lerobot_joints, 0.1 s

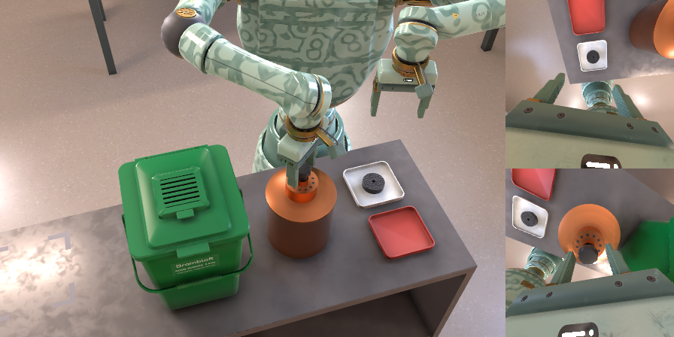R joints 111 10 -98 71 -109 108 148, 541 -27 231, -1 1 -100, 85 -53 -2, 56. L joints 129 45 -105 122 144 -102 105, 393 172 263, 0 -1 -100, -1 -100 1, 88. Torso joints 315. Base. Camera 1278 -60 1131, -63 -6 -77, -6 100 -2
{"right_j1.pos": 111.4, "right_j2.pos": 9.8, "right_j3.pos": -98.0, "right_j4.pos": 71.0, "right_j5.pos": -109.0, "right_j6.pos": 107.5, "right_j7.pos": 147.5, "right_grip.pos": 50, "left_j1.pos": 128.5, "left_j2.pos": 44.7, "left_j3.pos": -104.9, "left_j4.pos": 121.6, "left_j5.pos": 143.7, "left_j6.pos": -102.3, "left_j7.pos": 104.7, "left_grip.pos": 80, "t1.pos": 315.0, "forward.pos": 0.0, "left.pos": 0.0, "turn_left.pos": 0.0}

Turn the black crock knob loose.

{"right_j1.pos": 111.4, "right_j2.pos": 9.8, "right_j3.pos": -98.0, "right_j4.pos": 71.1, "right_j5.pos": -109.0, "right_j6.pos": 107.5, "right_j7.pos": 147.6, "right_grip.pos": 25, "left_j1.pos": 128.5, "left_j2.pos": 44.7, "left_j3.pos": -104.9, "left_j4.pos": 121.5, "left_j5.pos": 143.7, "left_j6.pos": -102.3, "left_j7.pos": 104.6, "left_grip.pos": 80, "t1.pos": 315.0, "forward.pos": 0.0, "left.pos": 0.1, "turn_left.pos": 0.0}
